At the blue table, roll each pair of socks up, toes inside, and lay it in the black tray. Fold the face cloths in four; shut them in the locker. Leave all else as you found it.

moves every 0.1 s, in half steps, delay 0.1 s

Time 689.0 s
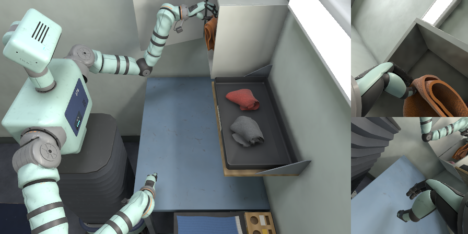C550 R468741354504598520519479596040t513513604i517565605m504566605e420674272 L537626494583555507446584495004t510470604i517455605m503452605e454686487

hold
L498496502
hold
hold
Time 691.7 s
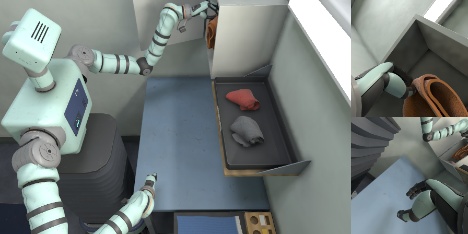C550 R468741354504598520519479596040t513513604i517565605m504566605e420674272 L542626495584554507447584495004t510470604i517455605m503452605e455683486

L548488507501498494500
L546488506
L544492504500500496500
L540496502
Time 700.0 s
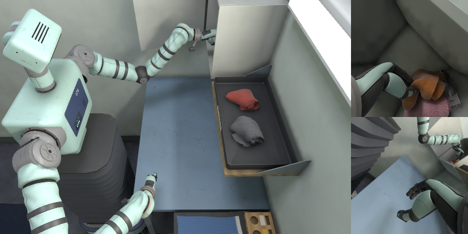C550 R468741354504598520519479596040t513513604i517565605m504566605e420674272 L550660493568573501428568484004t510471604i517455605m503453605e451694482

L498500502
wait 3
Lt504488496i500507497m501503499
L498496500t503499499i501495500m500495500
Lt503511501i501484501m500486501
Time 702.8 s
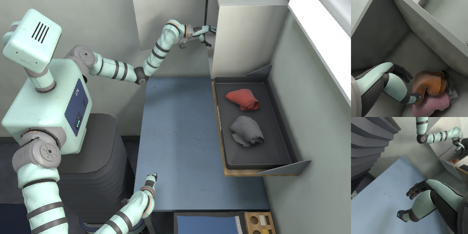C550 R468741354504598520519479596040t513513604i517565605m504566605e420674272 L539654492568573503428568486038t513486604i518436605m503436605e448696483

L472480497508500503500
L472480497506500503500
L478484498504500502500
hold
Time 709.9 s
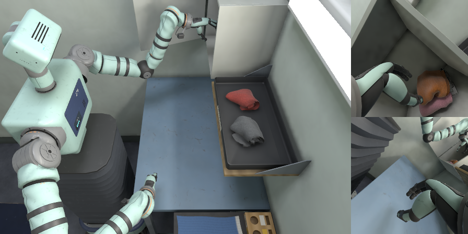C550 R468741354504598520519479596040t513513604i517565605m504566605e420674272 L537646492554584507417555489055t513494605i518427606m503427605e456685482

L533498513499496510500
L533498515499496510500
L535498515497496510500i500499500
L535500513497496510500
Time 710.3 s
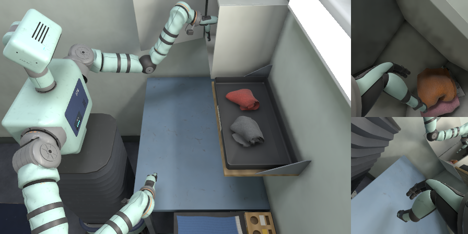C550 R468741354504598520519479596040t513513604i517565605m504566605e420674272 L545647495547588508413547486077t513506605i518416606m503416605e460678482

L531502513499498510500
L527506511499500510500
L525506510499500510500
L527506511499500510500
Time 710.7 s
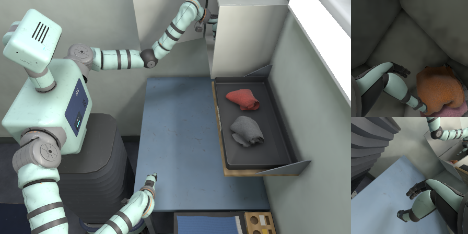C550 R468741354504598520519479596040t513513604i517565605m504566605e420674272 L552649498539592507409539484078t513506605i518416606m503416605e462669482

L527508511499500510500
L527508511497500510500
L527506511497500510500
L525506508499500510500
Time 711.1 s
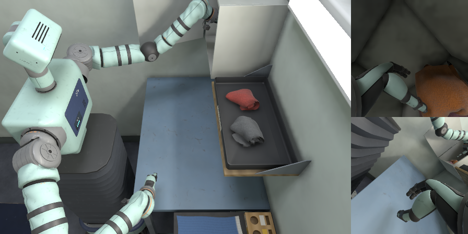C550 R468741354504598520519479596040t513513604i517565605m504566605e420674272 L559651500531595505406531484078t513506605i518416606m503416605e464660482

L514510505499500508500
L502512502499500508500
L498512500499500508500
L498512500499500506500
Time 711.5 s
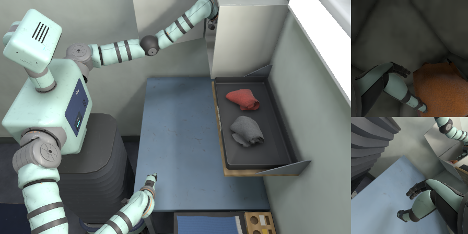C550 R468741354504598520519479596040t513513604i517565605m504566605e420674272 L562654501524597504404524484078t513506605i518416606m503416605e466651482

L498514500497500506500
L498514500497500506500
L498512500499500506500
L496514500499500506500
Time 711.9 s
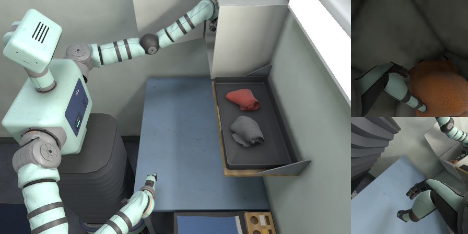C550 R468741354504598520519479596040t513513604i517565605m504566605e420674272 L562658501519598503403519483078t513506605i518416606m503416605e466649481

L496514502500500504500
L496514502500500504500
L495508506
L497502508
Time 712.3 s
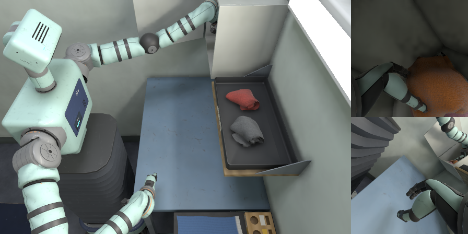C550 R468741354504598520519479596040t513513604i517565605m504566605e420674272 L562662501515599503403515483078t513506605i518416606m503416605e466648481

L497500510
L495500512
L495500512
L497500512
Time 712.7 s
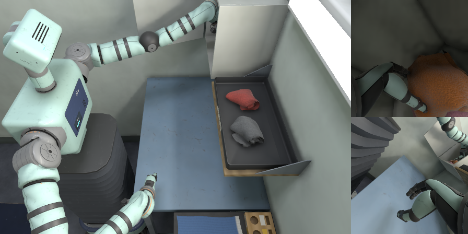C550 R468741354504598520519479596040t513513604i517565605m504566605e420674272 L562663503515599503403515483078t513506605i518416606m503416605e466646482

L497498510
L495500510
L495500510
L497500510
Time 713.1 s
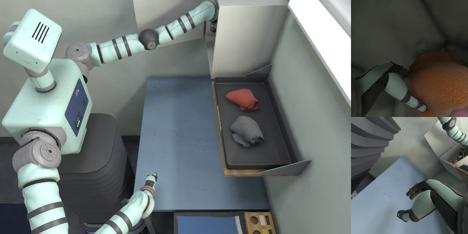C550 R468741354504598520519479596040t513513604i517565605m504566605e420674272 L562663506515599503403515483078t513506605i518416606m503416605e465644482

L495498512
L495498510
L495498506
hold
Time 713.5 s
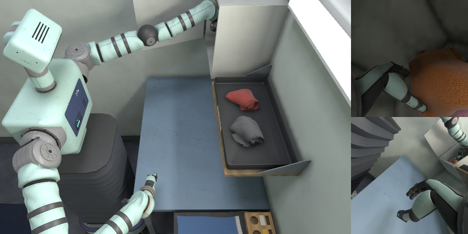C550 R468741354504598520519479596040t513513604i517565605m504566605e420674272 L563663508515599503403515483078t513506605i518416606m503416605e465639483

hold
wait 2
L492486497500500496500t500498500i500502500m500503500
L490474497501500492500t500492500i500508500m500508500
L490472499501500490500t500489500i500511500m500512500
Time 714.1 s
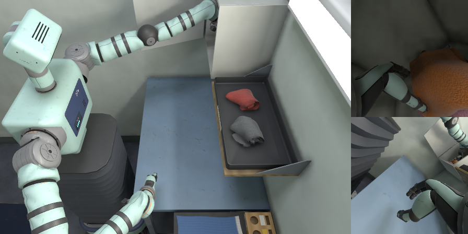C550 R468741354504598520519479596040t513513604i517565605m504566605e420674272 L562662508516599503403517483077t513506605i518416606m503416605e465641483

L490470499501500490500t500490500i500510500m500512500
L484472497503500486500t500490500i500510500m500512500
L476476494504502482500t500490500i500510500m500505500
L473480493502504482500i500504500m500505500
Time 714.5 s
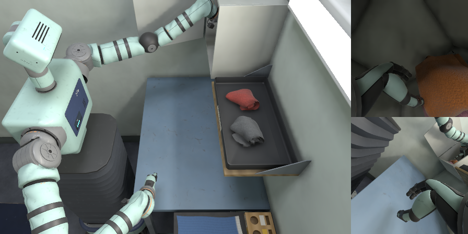C550 R468741354504598520519479596040t513513604i517565605m504566605e420674272 L561656508525597505405525483052t513494605i518428606m503430605e464651485

L474480494502504482500t500498500i500504500m500503500
L474480494502504480500t500497500
L475482492502504480500t500497499i500505499
L475492492502502480500t500499500i500501500
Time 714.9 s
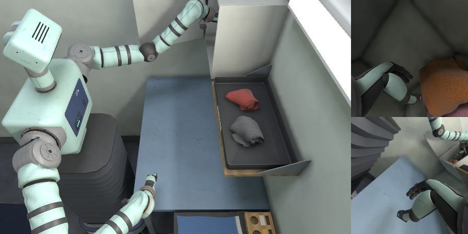C550 R468741354504598520519479596040t513513604i517565605m504566605e420674272 L556652506539592506409540487040t513488605i518435606m503435605e462665487

L475502492502504480500t500499500
L475508492504504480500
L475510492502504480500
L474510494502504480500
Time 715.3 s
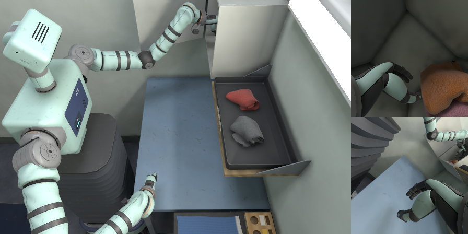C550 R468741354504598520519479596040t513513604i517565605m504566605e420674272 L551652504553585507416553490037t513486605i518436606m503435605e457677488

L474510494502504480500
L475510492502504480500
L477508492502504482500
L484504495501502488500
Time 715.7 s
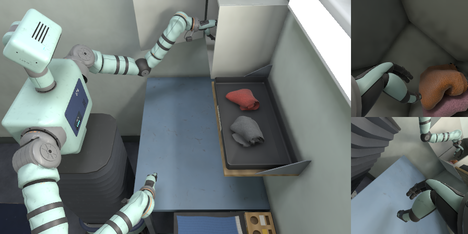C550 R468741354504598520519479596040t513513604i517565605m504566605e420674272 L547654502566575506425566493037t513485605i518436606m503436605e451689489

hold
hold
hold
hold
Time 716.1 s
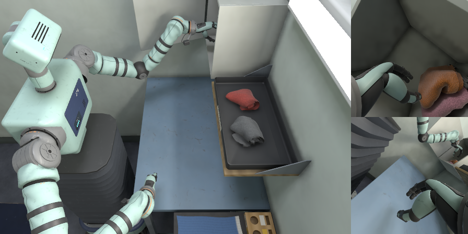C550 R468741354504598520519479596040t513513604i517565605m504566605e420674272 L545655502569572506429570494037t513485605i518436606m503436605e449692489

L494508501500500498500t500498500i500503500m500503500
L490520503501500494500t500495499i500504499m500502499
L489526505501500492500t500498500i500502500m500502500
L489526505501500492500m500501500
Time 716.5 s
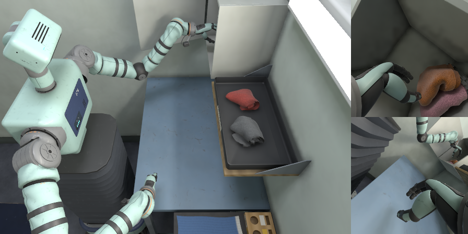C550 R468741354504598520519479596040t513513604i517565605m504566605e420674272 L544657502571570507430571494034t513484605i518438606m503437605e447695489

L490526503501500492500
L492524501501500492500
L500520502
L508512503500500498500
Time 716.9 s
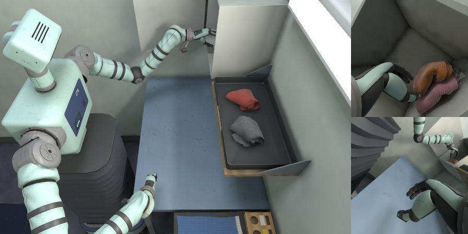C550 R468741354504598520519479596040t513513604i517565605m504566605e420674272 L543664503575566507434575494032t513483605i518438606m503438605e442700488

L512510501500500498500
L512508501
L512504503500500498500
L510500501
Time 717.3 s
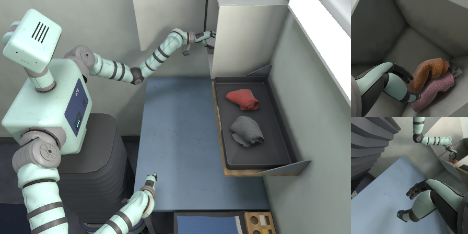C550 R468741354504598520519479596040t513513604i517565605m504566605e420674272 L546667503576565507435576495032t513483605i518438606m503438605e441701488

L510500501
L510498501
L506498501
hold
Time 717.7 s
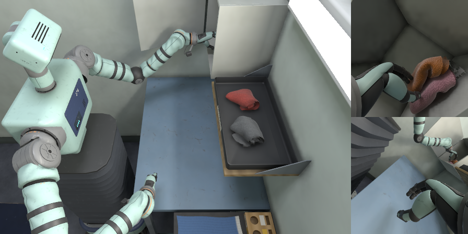C550 R468741354504598520519479596040t513513604i517565605m504566605e420674272 L549667503576564507436577495032t513483605i518438606m503438605e443700488

hold
hold
Lt500494500i500507500m500505500
L498496500
Li500507500m500505500
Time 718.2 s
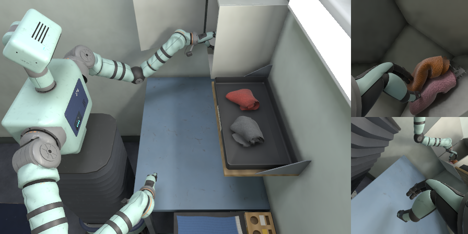C550 R468741354504598520519479596040t513513604i517565605m504566605e420674272 L549667503576564507436577495028t513481605i518441606m503440605e443700488

Lt500495500i500507500m500505500
Lt500495500i500507500m500505500
Li500507500m500505500
Lt500495500i500508499m500505500
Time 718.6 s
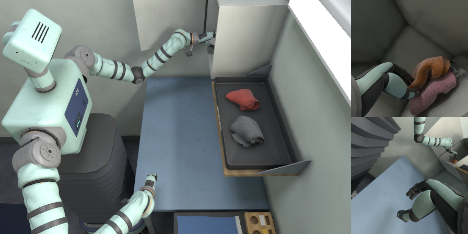C550 R468741354504598520519479596040t513513604i517565605m504566605e420674272 L549667503576564507436577495015t513475605i518449606m503446605e443699488

Lt500494499i500508499m500505500
Lt500493500i500508499m500505500
Lt499492499i500508498m500506499
Lt499492499i500508498m500506500
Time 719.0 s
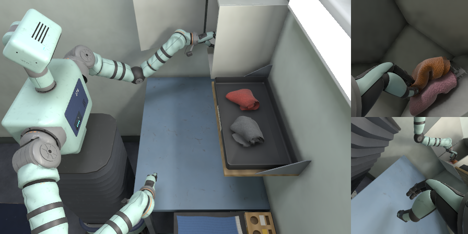C550 R468741354504598520519479596040t513513604i517565605m504566605e420674272 L549667503576564507436577495008t513473606i518454606m503451606e443699488

Lt499496499i500505499m500506500
Li499502499m500506499
Lm500507499
Lt500491498i499504499m500503499
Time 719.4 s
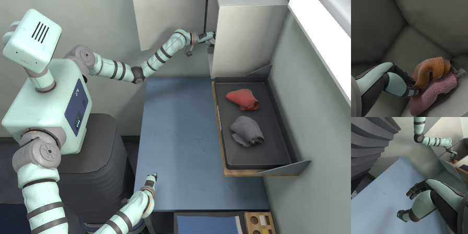C550 R468741354504598520519479596040t513513604i517565605m504566605e420674272 L549667503576564507436577495005t513474606i518458606m503456606e443699488

Lt500487497i499506498m500503498
Lt501482495i499509497m501504497
Lt501481494i499510496m501505497
hold
hold
hold
hold
L498496500
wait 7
L498496504
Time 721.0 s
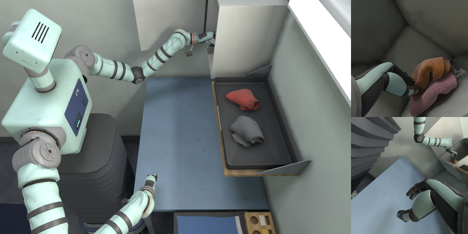C550 R468741354504598520519479596040t513513604i517565605m504566605e420674272 L549667503576564507436577495003t513473606i518458606m504456606e443699488

L497494506
L497492508
L497492508
L497494510
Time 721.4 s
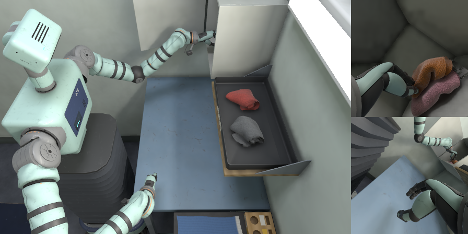C550 R468741354504598520519479596040t513513604i517565605m504566605e420674272 L549666504576564507436577495003t513473606i518458606m504456606e443699488

L497496510
L497498510
L497498512
L497496512
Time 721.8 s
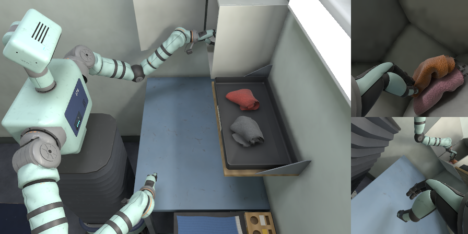C550 R468741354504598520519479596040t513513604i517565605m504566605e420674272 L549666506576564507436577495003t513472606i518458606m504456606e443698490

L497496512
L499498512
L499498510
L497496506
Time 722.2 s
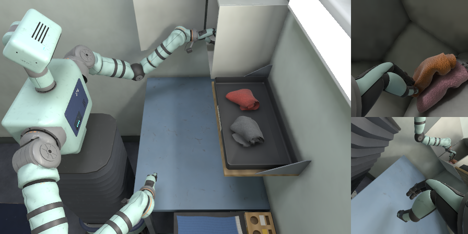C550 R468741354504598520519479596040t513513604i517565605m504566605e420674272 L549666509576564507436577495003t513472606i518458606m504456606e443697491

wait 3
Lt501483494
Lt500491497i500502499m500498499
L496494500t500504499i500486502m500488500
L494492499t499511499i500480500m500483500
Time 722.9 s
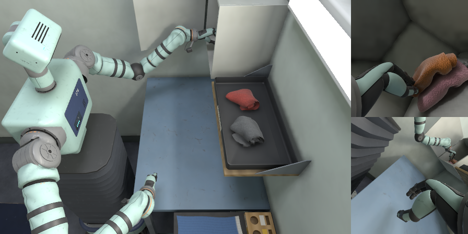C550 R468741354504598520519479596040t513513604i517565605m504566605e420674272 L549666509576564507436577495005t513473606i518457606m504454606e442697492

L492492501t499513499i499481500m500485499
L492492501i499487498m500489499
L488490499t500505500i500495499m500495500
L484490498m500498500
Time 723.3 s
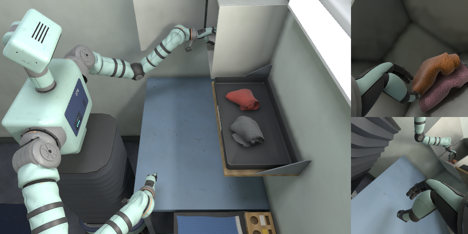C550 R468741354504598520519479596040t513513604i517565605m504566605e420674272 L548665509576564507436577495034t512484604i517437606m504438605e442697492

L482490500
L478490500
L476488498t500499500e494508495
L474488496
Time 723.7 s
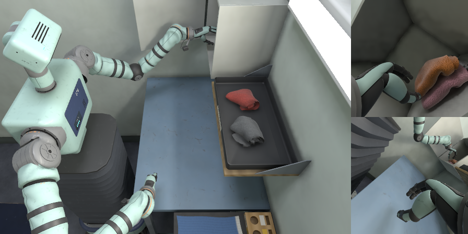C550 R468741354504598520519479596040t513513604i517565605m504566605e420674272 L544663509576564507436577495036t512485605i518437605m504437605e441698493

L473488493
L473486493
L471482489500500504500
L469482483499500508500
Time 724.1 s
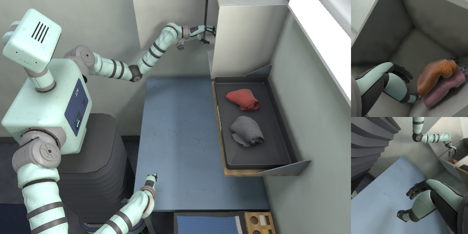C550 R468741354504598520519479596040t513513604i517565605m504566605e420674272 L538661508576565507436576495035t512484605i518437605m504437605e439700492

L468482481499500508500
L468480479499500508500
L468480479499500510500
L469482483499500510500
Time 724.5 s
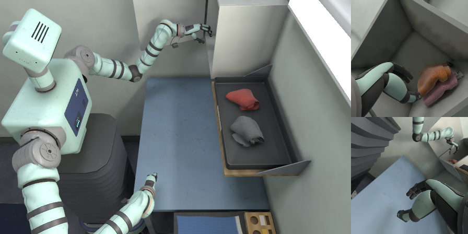C550 R468741354504598520519479596040t513513604i517565605m504566605e420674272 L531658503572569507431572494035t512484605i518437605m504437605e439700492

L481488490
L492494497
hold
hold
B496499500
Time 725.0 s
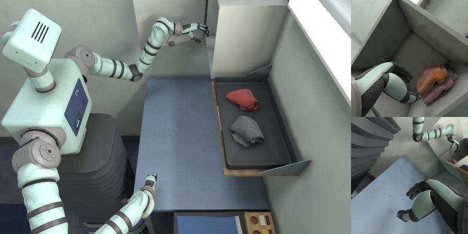C550 R468741354504598520519479596040t513513604i517565605m504566605e420674272 L528656501569572507429570494035t512484605i518437605m504437605e439700493

B485498500
B471495500
B458493500
B449492500
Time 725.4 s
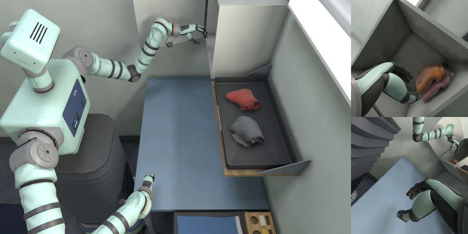C550 R463742353504598520519480596040t513513604i517565605m504566605e413674271 L524658501569572507428569494035t512484605i518437605m504437605e432700492

B446491500
B449491500
B456493500
B468495500
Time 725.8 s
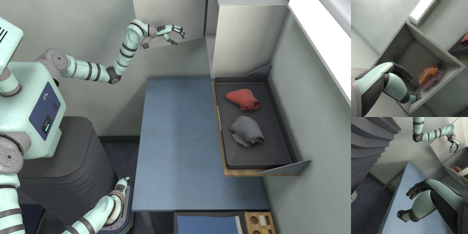C550 R437740349505598520519479596040t513513604i517565605m504566605e391674268 L497655497570571507429570494035t512484605i518437605m504437605e410700488

B484497500
hold
hold
hold
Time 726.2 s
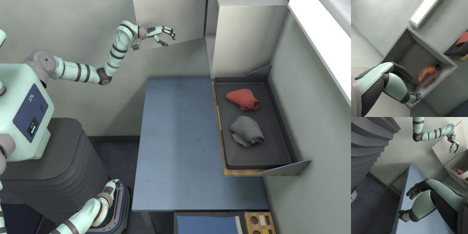C550 R429741348505598520519479596040t513513604i517565605m504566605e382674266 L489656495570572507429570494035t512484605i518437605m504437605e401700486

hold
hold
hold
hold
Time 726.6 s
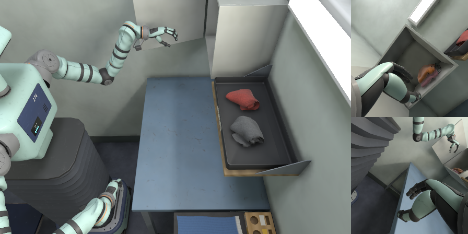C550 R430741348504598520519479596040t513513604i517565605m504566605e382674266 L491656495569572507428570494035t512484605i518437605m504437605e401700487

hold
hold
L496502500498500500500t500499500
L480516500488496497500t500497499i500501500m500501500
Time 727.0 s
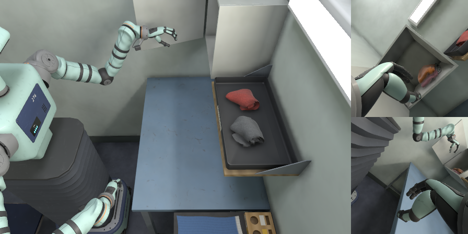C550 R430741348504598520519479596040t513513604i517565605m504566605e382674266 L491656495569572507428570494035t512484605i518437605m504437605e401700487

L464534499476490494500t501492499i500504500m500502500
L460542498471488493500t500498500i500501500m500501500
L462544498471488493500t500501500i500501500m500501500
L464546499471488493500
